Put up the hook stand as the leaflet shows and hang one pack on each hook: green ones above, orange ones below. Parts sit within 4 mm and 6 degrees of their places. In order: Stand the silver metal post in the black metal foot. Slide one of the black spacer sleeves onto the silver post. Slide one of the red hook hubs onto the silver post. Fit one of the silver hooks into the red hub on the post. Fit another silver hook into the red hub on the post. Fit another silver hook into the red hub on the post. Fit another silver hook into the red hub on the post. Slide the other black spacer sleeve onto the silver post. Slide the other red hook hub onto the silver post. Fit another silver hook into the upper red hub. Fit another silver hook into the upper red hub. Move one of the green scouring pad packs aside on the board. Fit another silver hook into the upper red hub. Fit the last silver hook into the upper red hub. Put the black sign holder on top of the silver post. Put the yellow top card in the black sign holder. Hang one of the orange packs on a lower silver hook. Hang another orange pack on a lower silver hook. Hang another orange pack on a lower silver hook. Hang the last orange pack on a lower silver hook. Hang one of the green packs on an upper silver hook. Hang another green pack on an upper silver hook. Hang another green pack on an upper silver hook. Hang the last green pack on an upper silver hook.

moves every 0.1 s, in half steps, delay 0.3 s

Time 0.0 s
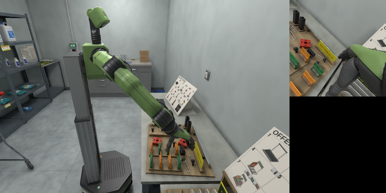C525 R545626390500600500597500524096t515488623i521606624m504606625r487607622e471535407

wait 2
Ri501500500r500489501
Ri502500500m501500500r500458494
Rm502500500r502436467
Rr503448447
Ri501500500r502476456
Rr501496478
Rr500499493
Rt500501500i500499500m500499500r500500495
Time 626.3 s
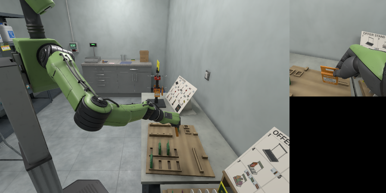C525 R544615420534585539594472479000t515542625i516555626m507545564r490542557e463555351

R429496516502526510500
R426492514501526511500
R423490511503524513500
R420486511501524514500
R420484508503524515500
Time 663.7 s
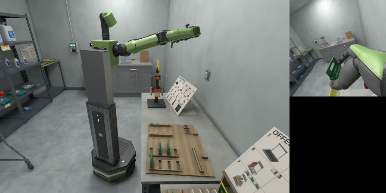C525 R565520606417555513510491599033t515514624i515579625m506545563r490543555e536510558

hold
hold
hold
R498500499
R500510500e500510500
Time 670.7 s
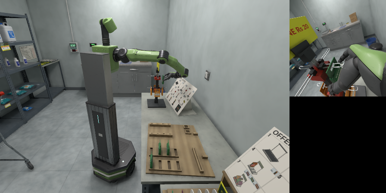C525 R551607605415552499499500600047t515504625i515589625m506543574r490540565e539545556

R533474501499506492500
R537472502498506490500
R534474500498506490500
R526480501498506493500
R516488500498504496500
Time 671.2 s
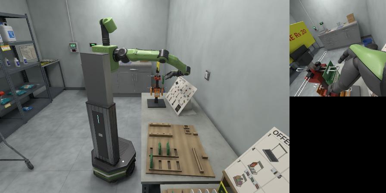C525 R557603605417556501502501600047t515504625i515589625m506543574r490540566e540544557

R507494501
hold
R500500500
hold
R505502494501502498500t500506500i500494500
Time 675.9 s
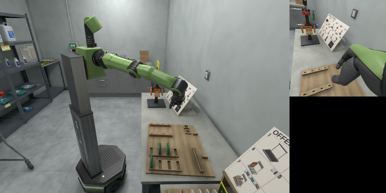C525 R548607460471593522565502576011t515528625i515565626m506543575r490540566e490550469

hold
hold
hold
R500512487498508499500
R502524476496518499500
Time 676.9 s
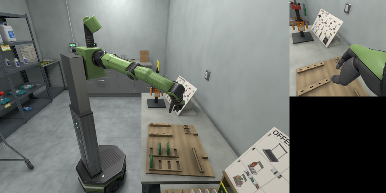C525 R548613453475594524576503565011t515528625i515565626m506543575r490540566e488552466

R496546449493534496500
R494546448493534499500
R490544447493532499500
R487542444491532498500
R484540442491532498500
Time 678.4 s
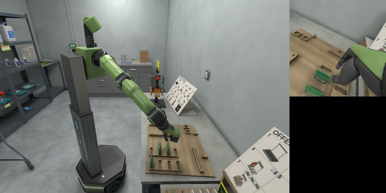C525 R541641419496598520600505498011t515528625i515565626m506543575r490540566e473565456

hold
R499498502
hold
R497500500500500500500
hold
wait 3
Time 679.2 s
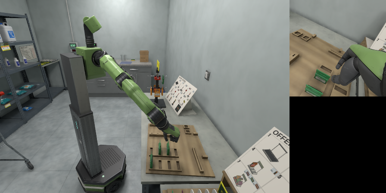C525 R540641419495598520600505498011t515528625i515565626m506543575r490540566e473565456

hold
R500498500
hold
R500504503
R501516508
R501530511498502499500
R499540510495504496500
R498544512495504496500
R498540512494504495500
R501532508493504496500
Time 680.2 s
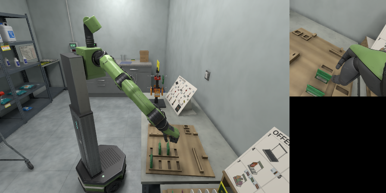C525 R541644420496598519600505497011t515528625i515565626m506543575r490540566e472566456

R500526506
R499520504497502497500
R500516503
R499510504497502497500
R499506502
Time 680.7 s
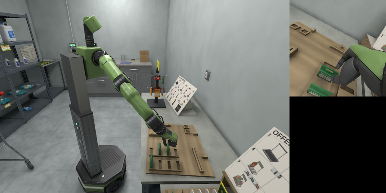C525 R540654423499599514600501494011t515528625i515565626m506543575r490540566e470568455

hold
hold
R500500500
Rt500506500i501495500
hold
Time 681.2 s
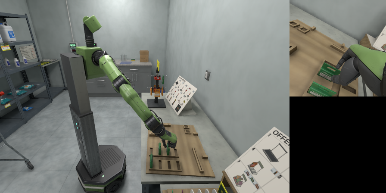C525 R540656423502599512600499492011t515528625i515565626m506543575r490540566e469569455

Ri501494500
Rt500505500i500494500
Rt500505500i500495500
Rt499505500i500494500
Rt500505500i501494500
Rt500505500
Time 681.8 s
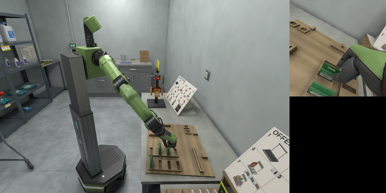C525 R540656423501599512600499492001t515535625i516558626m506543575r490540566e469569455

Rt500504499i500496499m500500499r500500499
Rt501508497i501492497m500500497r500500497
hold
Rt501509497i502490497m500500497r500500497
Rm500500497r500500497
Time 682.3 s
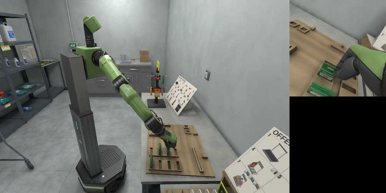C525 R540656423501599512600499492000t515540625i516554626m506544574r490540566e469569455

R500496500m500500497r500500497
R500484500i501491497m500500497r500500497e500488500
R500466500e500470500
R499454502i501492497m500500497r500501498e500456500
R497452503e500454500
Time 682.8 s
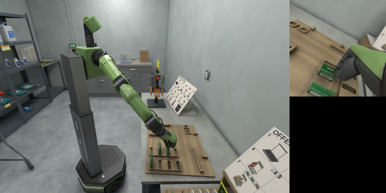C525 R540656423501599512600500493000t515539625i517552626m506544569r490540561e469569455

R497458503e498458499
R499470502i501495498m500501498r500501498e498472499
hold
hold
hold
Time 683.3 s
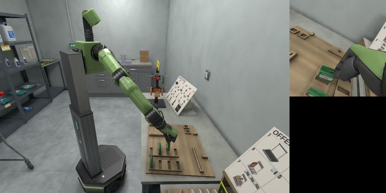C525 R540645423501599512600500493000t515538625i517550625m506544566r490541559e469558455

hold
hold
R524496509498502493500
R551494520496504483500
R576488530494506476500
R588480535491510474500
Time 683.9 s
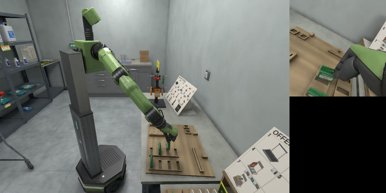C525 R540644423501599513600500493000t515538625i517550625m506545565r490542557e469557455

R594472537492512472500
R593464536492514472500t502511497
R590458533492516472500
R586450531492516472500
R582444530492518475500
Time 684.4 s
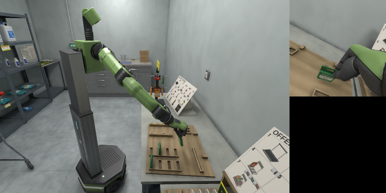C525 R561640430522597506597479486000t515538625i517550625m506545564r490542557e473560459

R579438527494522476500
R575430526495524478500
R569426527497524479500
R565416526498526480500
R558410525500528482500
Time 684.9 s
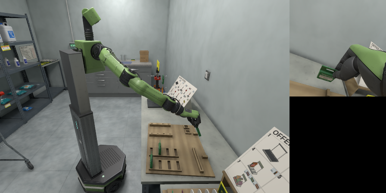C525 R585625438544589493586456473000t515538625i517550625m506545564r490542557e479562464

R549402520502530486500t503512496i500496499
R539398519503530487500
R529392519507532488500
R519388518511532491500
R508390515514532496500
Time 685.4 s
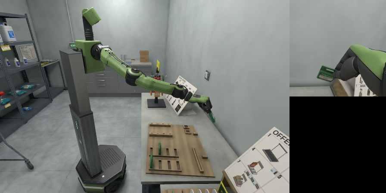C525 R601603444555581479568442454000t515538625i517551625m506545564r490542557e486562471

R497392510517532499500i501493498
R484394510520530501500
R473394514523528504500
R462398515526524506500
R454404514529522509500
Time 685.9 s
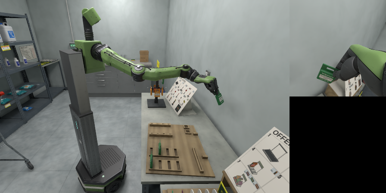C525 R605575448552581472547446430000t515540625i516553626m506545564r490542557e494557479

R447414516531518510500
R442420516531514510500
R438424518532510511500
R435432518531506513500
R443448515525502511500
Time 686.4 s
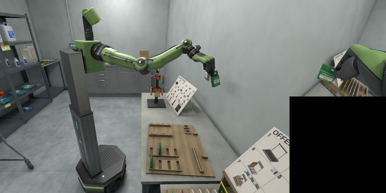C525 R594549453542590484532469410000t516540625i516553626m506545564r490542557e500547484

R460468511518502507500
R479486506510500503500
hold
R499502502
R499500502500500500500
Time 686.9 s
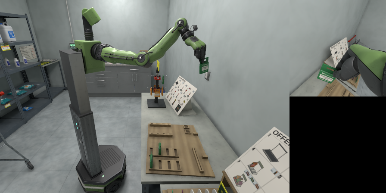C525 R579532458533594505529495404000t516540625i516553626m506545564r490542557e502538485

hold
hold
B500500505
B500500515
R502500501 B500500526
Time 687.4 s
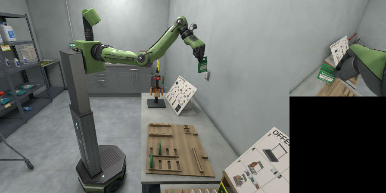C525 R578532458533594507529497404000t516540625i516553626m506545564r490542557e502538485

R502500507 B500500536
B500500546
B500500554
R500498503 B500500561
R500498503 B499500567
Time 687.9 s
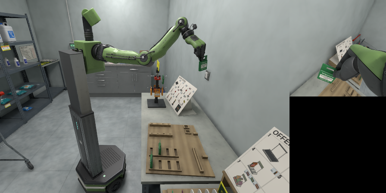C525 R584532472532594509536497407000t516540625i516553626m506545564r490542557e506538494

R499500504t501510497 B499500573
B499500577
B499500580
B499500581
R499498502 B499500580
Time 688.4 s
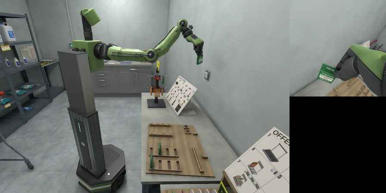C525 R596532521529594516556497417000t516540625i516553626m506545564r490542557e515538524

B499500578
B499500574
B499500570
R500498497 B499500563
B499501556
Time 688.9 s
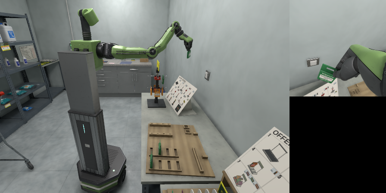C525 R594532585523594524578497438000t515540625i516553626m506545564r490542557e516538563

B499501548
R500498497 B499501539
B499501529
R501498496 B499501519
hold
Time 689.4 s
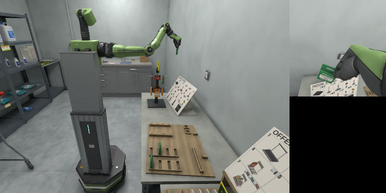C525 R580532631517594528590497457000t515540625i516553626m506545564r490542557e509538592

R502500494 B502501501
B506501499
B511501498
R496500507 B517501496
B522500494
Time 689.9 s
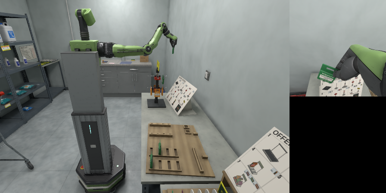C525 R574532643515594529593497463000t515540625i516553626m506545564r490542557e506538600

B527500491
B532500491
B536500491
B540499491
B545499491
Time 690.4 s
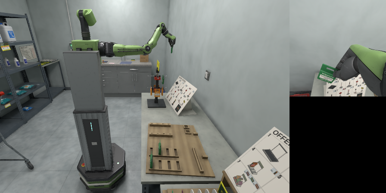C525 R572532655514594530593497464000t515540625i516553626m506545564r490542557e504538611

B550499492
B553499493
B556498493
B560498494
B563498497
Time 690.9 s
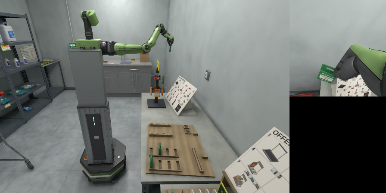C525 R571532676515594530593497464000t515540625i516553626m506545564r490542557e503538634

B565498499
B568498500
B570498501
B571499502
R500500500 B573499502
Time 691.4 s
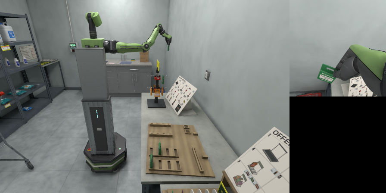C525 R571532707515594529593497463000t515540625i516553626m506545564r490542557e502538665

B575499502
B575499502
B575499502
B575499502
B575499502
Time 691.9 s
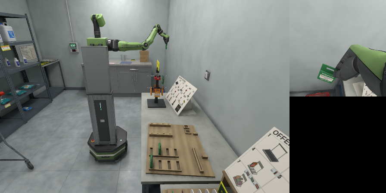C525 R569532746515594529593497462000t515540625i516553626m506545564r490542557e500538703

B574500502
B572500502
B571500501
B569500500
B568500500
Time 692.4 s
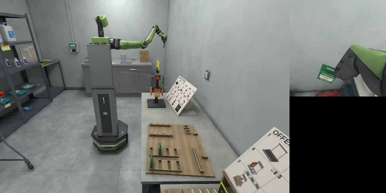C525 R567532786515594529593497462000t515540625i516553626m506545564r490542557e498538744

B565500500
B562500500
B559500500
B556500500
B552500500
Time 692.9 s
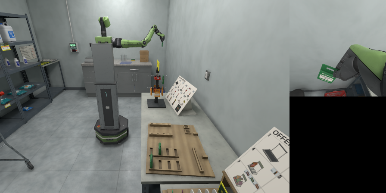C525 R565532824515594529593497463000t515540625i516553626m506545564r490542557e496538781

B548500500
B544500500
B540500500
B535500500
B531500500
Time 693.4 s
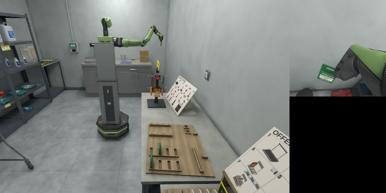C525 R564532854515594529593497463000t515540625i516553626m506545564r490542557e494538811

B526500500
B521500500
B516500500
B511500499
B506500499
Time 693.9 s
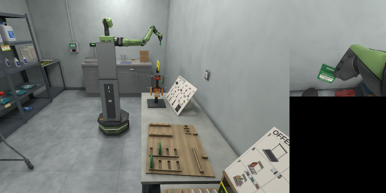C525 R563532872515594529593497463000t515540625i516553626m506545564r490542557e493538829

B501500497
B500500491
B500500483
B500500474
R501500498 B500500466
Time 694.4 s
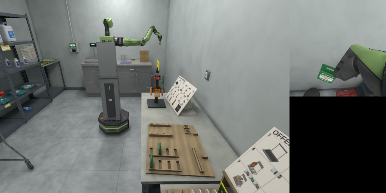C525 R562532878515594529593497463000t515540625i516553626m506545564r490542557e493538835

B500500458
R501498496 B500500452
R500498494 B500500446
B500500439
B500500434
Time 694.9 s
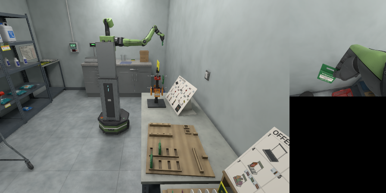C525 R571532857518594527588497453000t515540625i516553626m506545564r490542557e498538822

B500500429
R500500497 B500500425
B499500422
B499500419
B500500417
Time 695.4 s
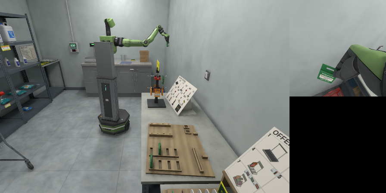C525 R583532809524594523575497434000t515540625i516553626m506545564r490542557e504537792

B500500416
B500500416
B500500418
R497498500 B500500420
B500500423
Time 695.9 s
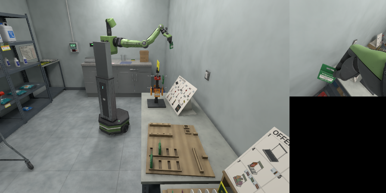C525 R582532744529594514552497414000t515540625i516553626m506545564r490542557e501537752

B500500426
B500500431
B500500435
R499500504 B500500441
B500500448
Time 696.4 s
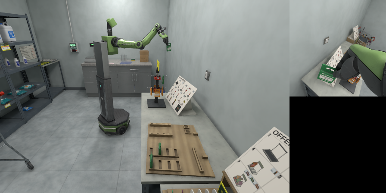C525 R562532684532594505524497403000t515540625i516553626m506545564r490542557e487537716

B500500456
B500500463
R502500504 B500500470
R502500504 B500500479
B500500488
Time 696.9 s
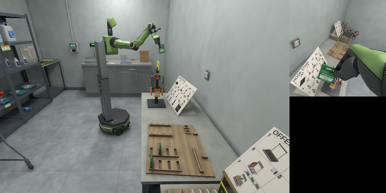C525 R537532647533594498503497400000t515540625i516553626m506545564r490542557e470537693

R502500504 B500500495
hold
hold
hold
hold
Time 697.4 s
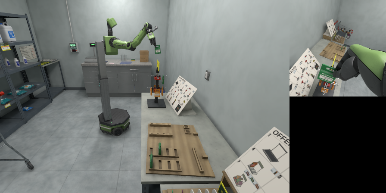C525 R527532636533594496496497400000t515540625i516553626m506545564r490542557e464537687

hold
R500506500e500508500
R499520502e500520500
R499532502e500534500
R500544500e500542500
R500552500e500546500
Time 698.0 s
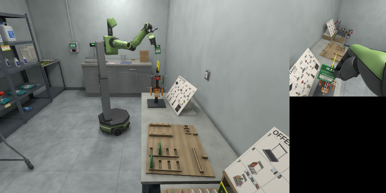C525 R527533636533594496496497400000t515540625i516553626m506545564r490542557e464540687

R499554502e500548500
R497550503e500546500
R497550503e500546500
R499546502e500544500
R497546500e500544500
